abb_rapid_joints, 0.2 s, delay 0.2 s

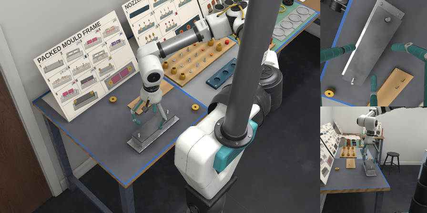R joints 77 52 -103 107 -107 70 -119, 426 -188 869, 2 -1 -100, 100 -2 2, 86, tips 0 -50 199, 43 25 200, -42 25 200. Torso joints 468. Base. Camera -283 517 2182, 43 -46 -78, -72 -69 1
MoveAbsJ [76.8,51.6,-102.7,106.9,-107.0,70.4,-119.2], vmax, fine, tool0;
g_MoveTo 86.0;
Set_thumb [0.0,-49.6,199.3];
Set_index [42.7,24.9,199.6];
Set_middle [-42.3,24.9,199.6];
Set_torso [467.7];
Set_base [0.0,0.0,0.0];

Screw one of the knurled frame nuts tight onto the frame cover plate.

MoveAbsJ [78.0,54.9,-102.3,108.9,-105.9,71.2,-120.0], vmax, fine, tool0;
g_MoveTo 72.9;
Set_thumb [0.0,-41.1,199.3];
Set_index [35.2,20.4,199.6];
Set_middle [-35.3,20.4,199.6];
Set_base [-0.1,0.1,0.0];
